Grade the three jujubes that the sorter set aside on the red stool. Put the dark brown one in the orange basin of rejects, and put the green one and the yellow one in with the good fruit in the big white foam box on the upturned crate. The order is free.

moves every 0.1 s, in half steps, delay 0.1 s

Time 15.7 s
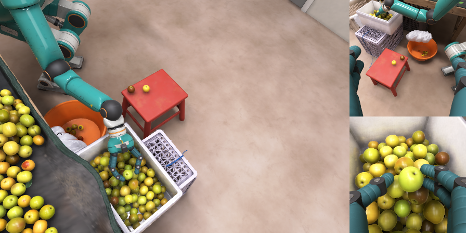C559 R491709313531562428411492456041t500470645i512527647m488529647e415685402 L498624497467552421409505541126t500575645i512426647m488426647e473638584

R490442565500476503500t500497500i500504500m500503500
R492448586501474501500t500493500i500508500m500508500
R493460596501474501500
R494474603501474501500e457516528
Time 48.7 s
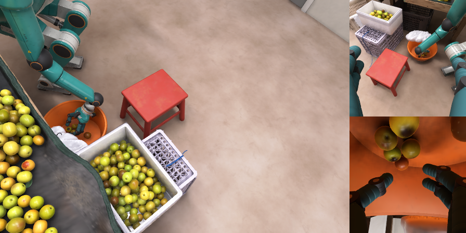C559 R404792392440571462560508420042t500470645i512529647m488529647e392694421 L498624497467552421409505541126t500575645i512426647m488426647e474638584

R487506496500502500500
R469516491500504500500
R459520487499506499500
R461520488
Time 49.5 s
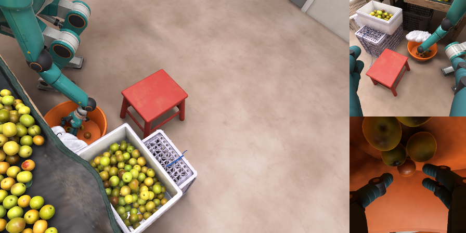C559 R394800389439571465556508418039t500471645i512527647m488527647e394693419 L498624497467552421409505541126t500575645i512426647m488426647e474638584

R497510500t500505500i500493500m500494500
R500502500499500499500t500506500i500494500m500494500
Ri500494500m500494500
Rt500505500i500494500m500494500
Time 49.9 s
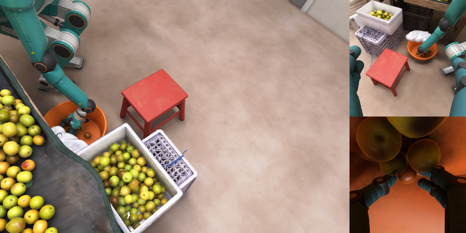C559 R394801389440571465556507418026t500477646i512520647m488521647e396693419 L498624497467552421409505541126t500575645i512426647m488426647e474638584

Rt500501500i500498500m500494500
Ri500499499m500494499
Rm500494500
Rm500494500
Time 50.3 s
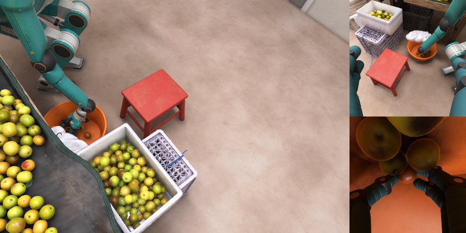C559 R394801389440571464556507418022t500478646i512519647m488514647e396693419 L498624497467552421409505541126t500575645i512426647m488426647e474638584

R500498500t500503499i500497499m500499500
R501494501t500507498i500495499m500498498
R503486500
R507480499t500508498i500495499m500496498
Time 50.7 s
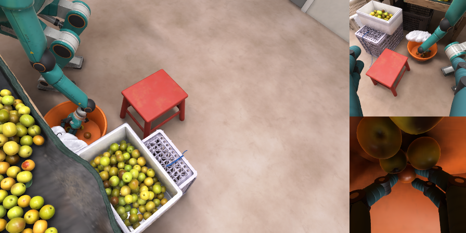C559 R394801389440571465556507418021t500478646i512518647m488513647e394693419 L498624497467552421409505541126t500575645i512426647m488426647e474638584

R513480496i500494498
R517482495t500507498i500493498
R509488494m500495499
R503496497
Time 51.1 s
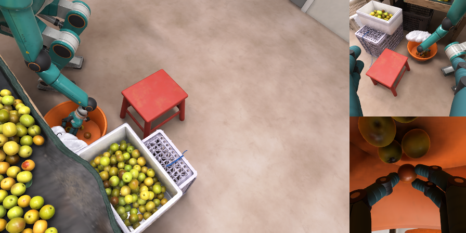C559 R396797388440572465556507418019t500480646i512518647m488513646e390693419 L498624497467552421409505541126t500575645i512426647m488426647e474638584

hold
Rm500495498
R501502499t500507498i500493498
R516508490501494499500
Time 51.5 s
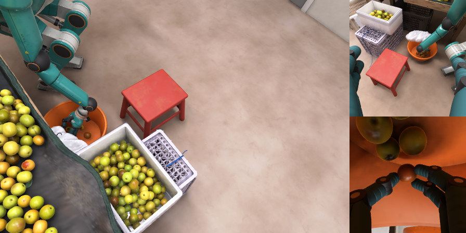C559 R397796388440571465556507418018t500479646i512518647m488512647e390693419 L498624497467552421409505541126t500575645i512426647m488426647e474638584

R530512482504486499500t500508497
R544510477504480496500i500493497
R551502475506478494500i500492497
R551496481507480493500
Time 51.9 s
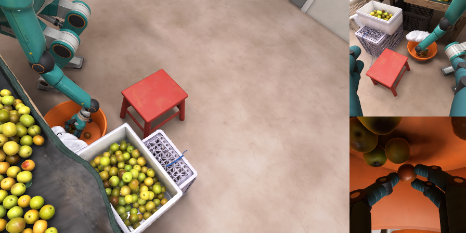C559 R402798385444573461564508423018t500480646i512517647m488512646e395693417 L498624497467552421409505541126t500575645i512426647m488426647e474638584

R548492487507484490500
R538496491507488490500
R530502493507490493500t500509497m500495498
R518510496506492494500
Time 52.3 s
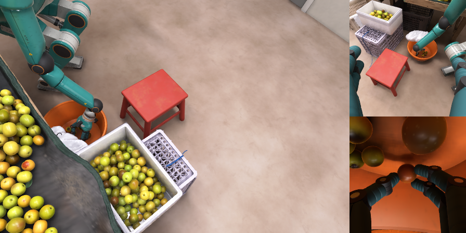C559 R414797381455579459574507433018t500480645i512517647m488512646e395693415 L498624497467552421409505541126t500575645i512426647m488426647e474638584

R510516499506494494500
R503516500504496496500
R501512499501496496500
R500508500
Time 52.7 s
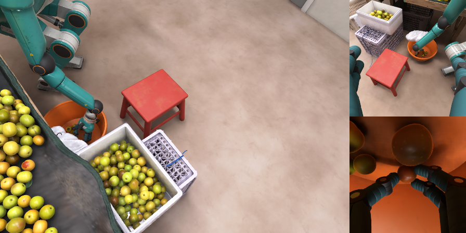C559 R416800381459582460577507436018t500480645i512517647m488512646e396692415 L498624497467552421409505541126t500575645i512426647m488426647e474638584

R500502500501500499500
R500500500
hold
Rt500506498i500494498m500496499
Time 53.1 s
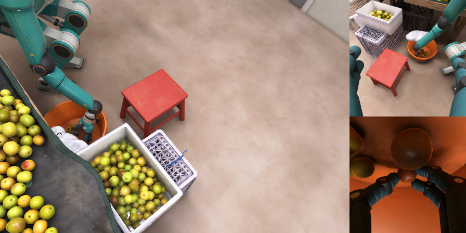C559 R416801381460582460577507437018t500480645i512517647m488512646e396692415 L498624497467552421409505541126t500575645i512426647m488426647e474638584

Rt500502499i500498499m500499499
Rt500499500i500501500m500501500
Rt500498500i500502500m500502500
Rt500497500i500503500m500503500
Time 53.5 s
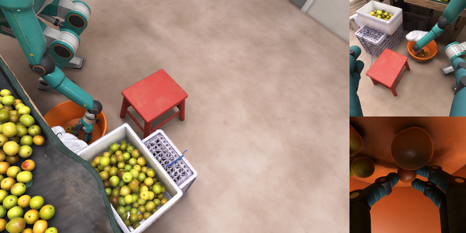C559 R416801381460583460577507437020t500478646i512518647m488513646e396692415 L498624497467552421409505541126t500575645i512426647m488426647e474638584

Rt500496500i500504500m500505500
Rt500496500i500504500m500510500
Rt500499500
hold
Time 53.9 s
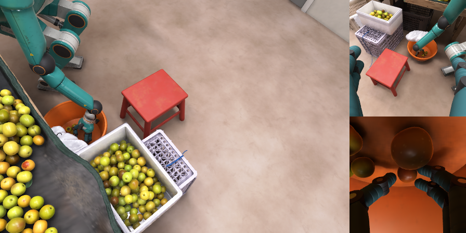C559 R416801381460582460577507437029t500474646i512522647m488519646e396692415 L498624497467552421409505541126t500575645i512426647m488426647e474638584

hold
Rt500501500
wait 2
R500490503496504499500t500498500i500503500m500502500
R498478507490510496500
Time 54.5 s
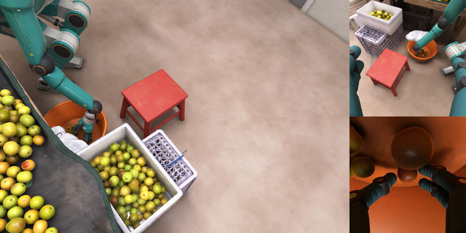C559 R416801381460582460577507437031t500475646i512523647m488524646e396692415 L498624497467552421409505541126t500575645i512426647m488426647e474638584

R496468513483516491500
R491464517480522488500m500501500
R490462521479526487500
R491464525480528486500
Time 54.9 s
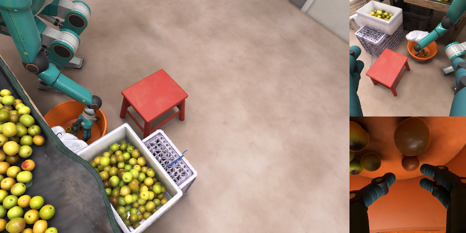C559 R415795383460580456570495428035t500473646i512526647m488525646e388693417 L498624497467552421409505541126t500575645i512426647m488426647e474638584

R494468525482528484500
R494470525482530484500
R497472523482530484500
R501474521483528483500
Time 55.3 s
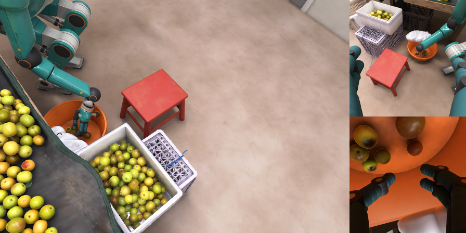C559 R413787389460579454551477417036t500473646i512526647m488526646e380693423 L498624497467552421409505541126t500575645i512426647m488426647e474638584

R503476520485528481500e484498518
R507478518485528481500t500496500i500504500m500504500
R511476514485528481500t500488500i500512500m500512500
R513476513488530481500t500480500i500520500m500520500
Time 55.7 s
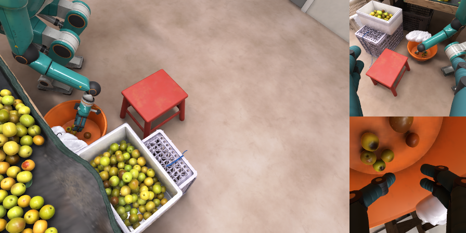C559 R414782393460579453528461412037t500473646i512527647m488526646e377692427 L498624497467552421409505541126t500575645i512426647m488426647e473638584

R515478507489530480500t500481500i500518500m500519500
R520478506488528479500
R524478502488526479500
R527478499489528477500
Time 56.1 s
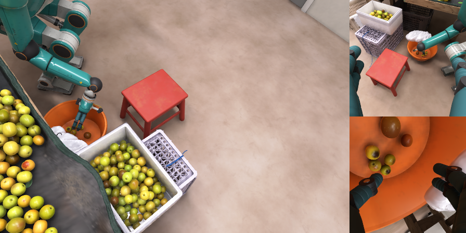C559 R418776395463581454498450414077t500452646i512546647m488547647e376692433 L498624497467552421409505541126t500575645i512426647m488426647e473638584

R533476493492528477500
R536474491493526476500
R538474488493526476500
R541472485495526474500
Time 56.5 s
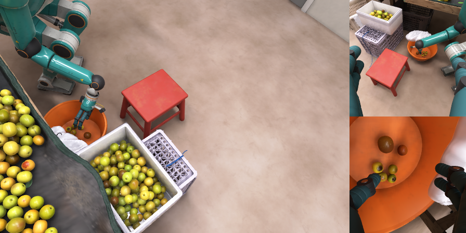C559 R424771394467584456475447419079t500451646i512547647m488548647e377692435 L498624497467552421409505541126t500575645i512426647m488426647e473638584

R544470479496526473500
R547468477498526472500
R550466474500524472500
R549464472503522475500
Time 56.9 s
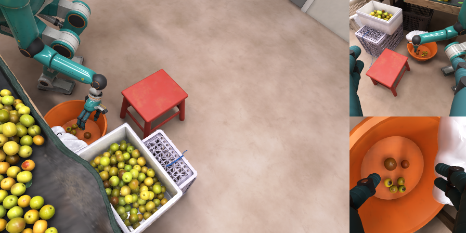C559 R436764389478589460446454429079t500451646i512547647m488548647e381693436 L498624497467552421409505541126t500575645i512426647m488426647e473638584

R543464472505520476500e517504486
R536466477505518479500
R526472481504512485500
R520480486504508490500
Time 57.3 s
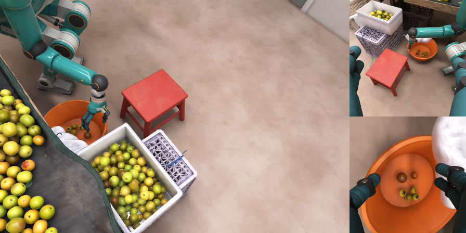C559 R444757384488593465430467437079t500451646i512547647m488548647e384694434 L498624497467552421409505541126t500575645i512426647m488426647e473638584

R510490493503504494500
hold
hold
hold
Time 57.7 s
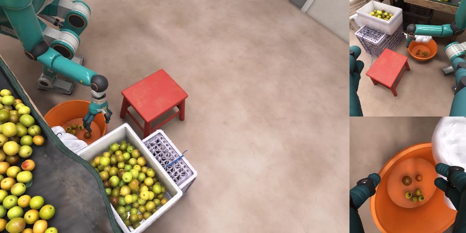C559 R446755382490594467427471438079t500451646i512547647m488548647e385694434 L498624497467552421409505541126t500575645i512426647m488426647e473638584

hold
hold
hold
hold
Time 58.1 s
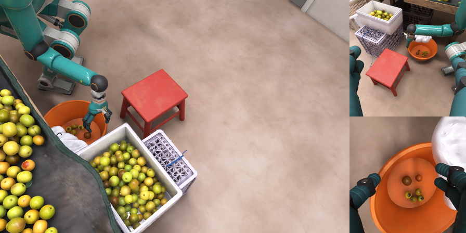C559 R446755382490594467427471438079t500451646i512547647m488548647e385694434 L498624497467552421409505541126t500575645i512426647m488426647e473638584

hold
hold
hold
hold
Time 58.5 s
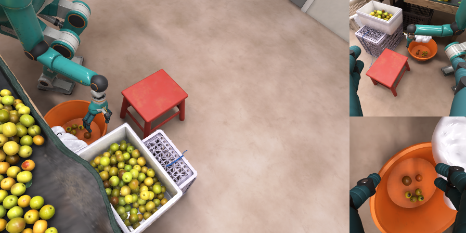C559 R446755382490594467427471438079t500451646i512547647m488548647e385694434 L498624497467552421409505541126t500575645i512426647m488426647e473638584

done
